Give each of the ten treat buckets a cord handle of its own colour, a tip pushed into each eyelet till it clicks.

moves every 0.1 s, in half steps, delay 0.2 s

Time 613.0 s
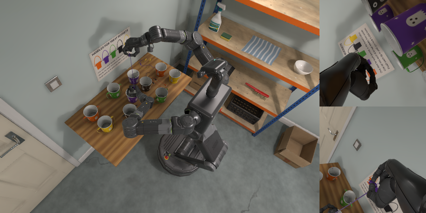C559 R468701459469595501405469503000t518536607i519554608m506545562r490543556l478542551e570695492 L457790457401512512488500401000t517460606i520450607m507455563r490457557l479459552e476749361

hold
hold
hold
hold
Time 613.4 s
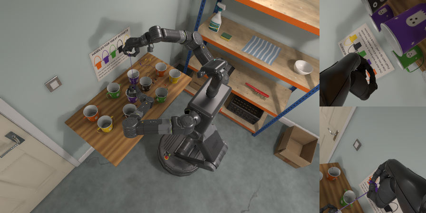C559 R468701459469595501405469503000t518536606i519554608m506545562r490543556l478542551e570695492 L457790457401512512488500401000t517460606i520450607m507455563r490457557l479459552e476749361

hold
hold
hold
hold
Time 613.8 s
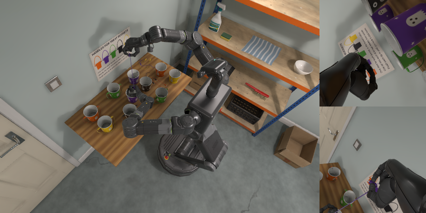C559 R468701459469595501405469503000t518536606i519554608m506545562r490543556l478542551e570695492 L457790457401512512488500401000t517460606i520450607m507455563r490457557l479459552e476749361

hold
hold
hold
hold
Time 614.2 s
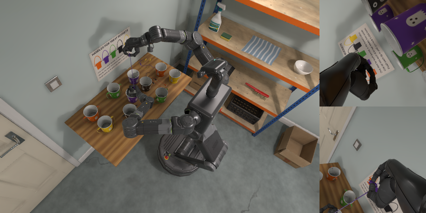C559 R468701459469595501405469503000t518536606i519554608m506545562r490543556l478542551e570695492 L457790457401512512488500401000t517460606i520450607m507455563r490457557l479459552e476749361

hold
hold
hold
hold
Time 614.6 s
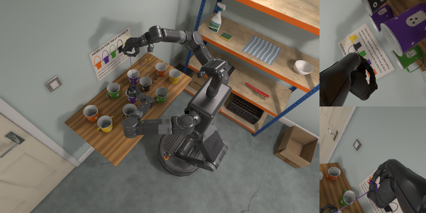C559 R468701459469595501405469503000t518536606i519554608m506545562r490543556l478542551e570695492 L457790457401512512488500401000t517460606i520450607m507455563r490457557l479459552e476749361

hold
hold
hold
hold
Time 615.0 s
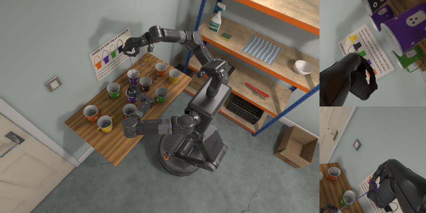C559 R468701459469595501405469503000t518536606i519554608m506545562r490543556l478542551e570695492 L457790457401512512488500401000t517460606i520450607m507455563r490457557l479459552e476749361

hold
hold
hold
hold
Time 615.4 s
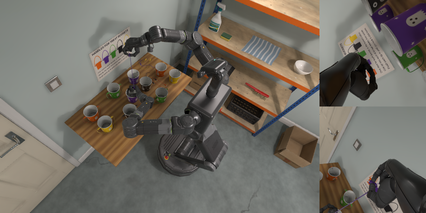C559 R468701459469595501405469503000t518536606i519554608m506545562r490543556l478542551e570695492 L457790457401512512488500401000t517460606i520450607m507455563r490457557l479459552e476749361

hold
hold
hold
hold
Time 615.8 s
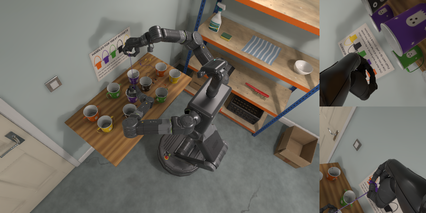C559 R468701459469595501405469503000t518536606i519554608m506545562r490543556l478542551e570695492 L457790457401512512488500401000t517460606i520450607m507455563r490457557l479459552e476749361

hold
hold
hold
hold
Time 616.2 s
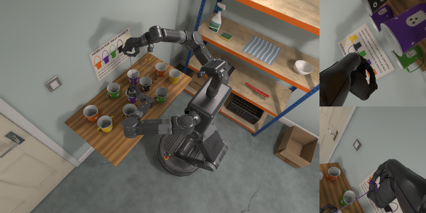C559 R468701459469595501405469503000t518536606i519554608m506545562r490543556l478542551e570695492 L457790457401512512488500401000t517460606i520450607m507455563r490457557l479459552e476749361

hold
hold
hold
hold
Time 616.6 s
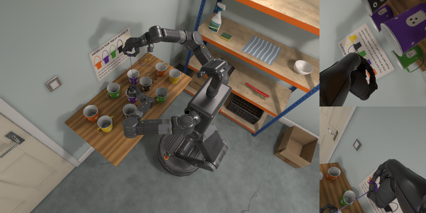C559 R468701459469595501405469503000t518536606i519554608m506545562r490543556l478542551e570695492 L457790457401512512488500401000t517460606i520450607m507455563r490457557l479459552e476749361

L502494502
L502492504
L504486506
L504484506
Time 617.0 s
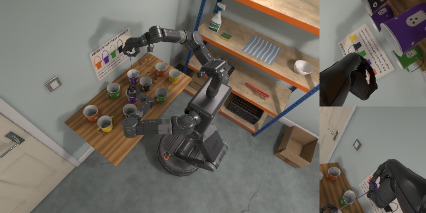C559 R468701459469595501405469503000t518536606i519554608m506545562r490543556l478542551e570695492 L456790457401512512488500401000t517460606i520450607m507455563r490457557l479459552e476749361

L506482508
L510482508
L518484508
L528486506
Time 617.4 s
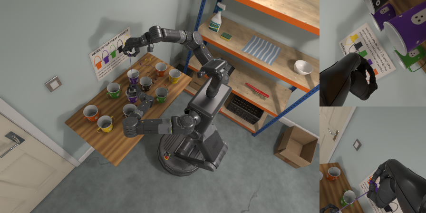C559 R468701459469595501405469503000t518536606i519554608m506545562r490543556l478542551e570695492 L457787458401512512488500401000t517460606i520450607m507455563r490457557l479459552e476748362

L536490505t503483488i504517487r500500499l500500499
L542494503
L546494503m500500499e500500524
L546494501
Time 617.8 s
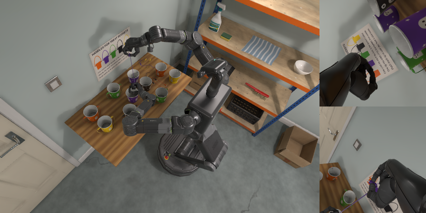C559 R468701459469595501405469503000t518536606i519554608m506545562r490543556l478542551e570695492 L462785459401512512488500401000t517460606i520451607m507455563r490457557l478459551e476748364

L546490501
L546490499l500499500
L546488497
L546488495
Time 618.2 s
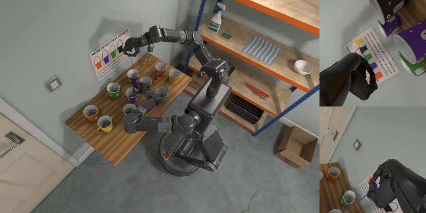C559 R468701459469595501405469503000t518536606i519554608m506545562r490543556l478542551e570695492 L470784459401512512488500401000t517460606i520451607m507455563r490457556l478459551e476748368

L544486495
L544484495e500498522
L544484495e500496524
L544482495e502496528
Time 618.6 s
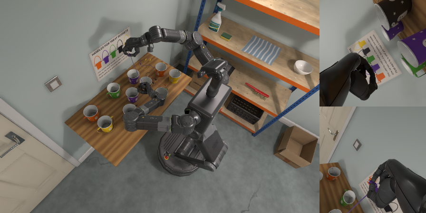C559 R468701459469595501405469503000t518536606i519554608m506545562r490543556l478542551e570695492 L478782459401512512488500401000t517460606i520451607m507455563r490457556l478458551e477750372

L542480497
L542478497
L540480495
L538482495
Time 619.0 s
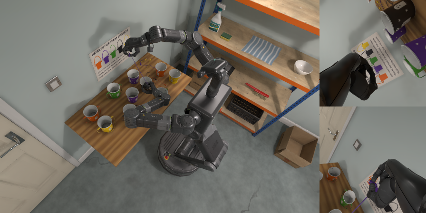C559 R468701459469595501405469503000t518536606i519554608m506545562r490543556l478542551e570695492 L487779458401512512488500401000t517460606i520451607m507455563r490457556l478458551e477749378

L530486497
L522488498
L512492500
L506496500
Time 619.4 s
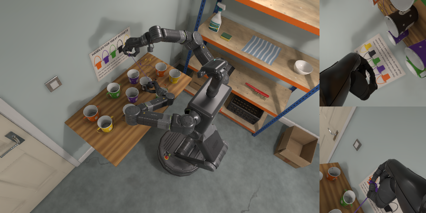C559 R468701459469595501405469503000t518536606i519554608m506545562r490543556l478542551e570695492 L493776457401512512488500401000t517460606i520451607m507455563r490457556l478458551e478749382

hold
hold
hold
hold
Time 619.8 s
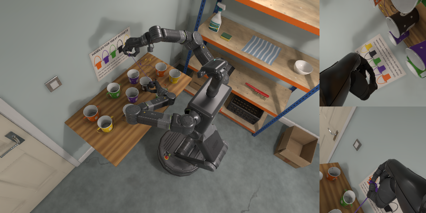C559 R468701459469595501405469503000t518536606i519554608m506545562r490543556l478542551e570695492 L494776457401512512488500401000t517460606i520451607m507455563r490457556l478458551e478750383

hold
hold
hold
hold
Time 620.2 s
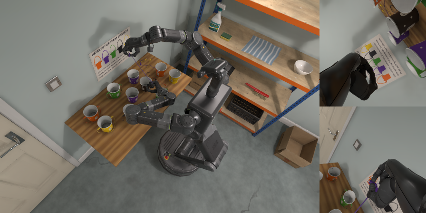C559 R468701459469595501405469503000t518536606i519554608m506545562r490543556l478542551e570695492 L494776457401512512488500401000t517460606i520451607m507455563r490457556l478458551e478750383

hold
hold
hold
hold
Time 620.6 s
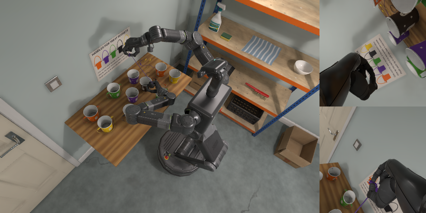C559 R468701459469595501405469503000t518536606i519554608m506545562r490543556l478542551e570695492 L494776457401512512488500401000t517460606i520451607m507455563r490457556l478458551e478750383

hold
hold
hold
hold
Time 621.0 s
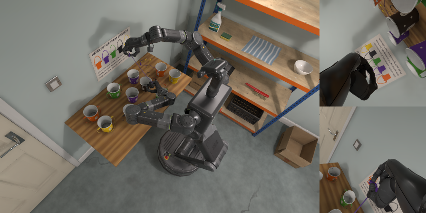C559 R468701459469595501405469503000t518536606i519554608m506545562r490543556l478542551e570695492 L494776457401512512488500401000t517460606i520451607m507455563r490457556l478458551e478750383

hold
hold
hold
hold
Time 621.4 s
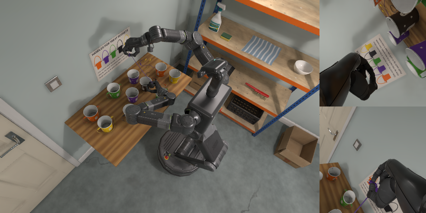C559 R468701459469595501405469503000t518536606i519554608m506545562r490543556l478542551e570695492 L494776457401512512488500401000t517460606i520451607m507455563r490457556l478458551e478750383

hold
hold
hold
hold
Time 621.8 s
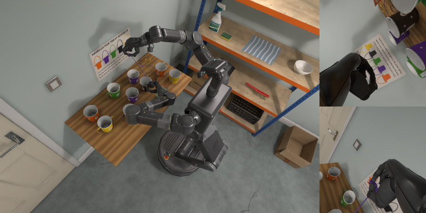C559 R468701459469595501405469503000t518536606i519554608m506545562r490543556l478542551e570695492 L494776457401512512488500401000t517460606i520451607m507455563r490457556l478458551e478750383

hold
hold
hold
hold
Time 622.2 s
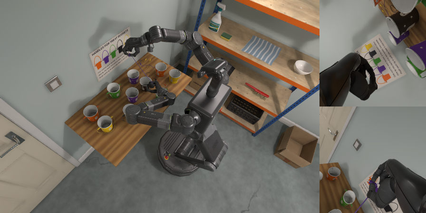C559 R468701459469595501405469503000t518536606i519554608m506545562r490543556l478542551e570695492 L494776457401512512488500401000t517460606i520451607m507455563r490457556l478458551e478750383

hold
hold
hold
hold
